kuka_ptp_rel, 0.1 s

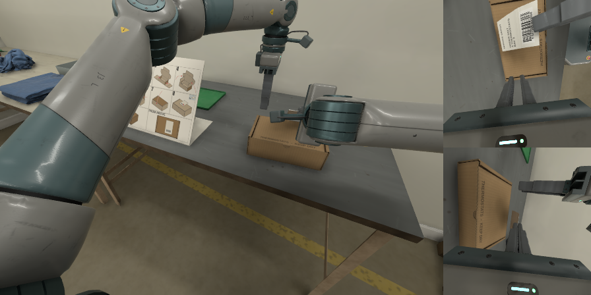R joints 99 24 -89 124 -146 93 4, 680 -20 170, 90 10 -42, 42 1 91, 0. L joints 116 11 -114 56 -59 90 -49, 739 99 149, 0 0 -100, -100 -2 0, 18. Torso joints 501. Base. Head 20 39. Camera 136 31 437, 73 27 -63, 35 -94 0

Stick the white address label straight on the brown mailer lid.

R: PTP_REL {A1 0.00, A2 -0.06, A3 0.00, A4 -0.03, A5 -0.01, A6 0.03, A7 0.01}
R: GRIP(0.5)
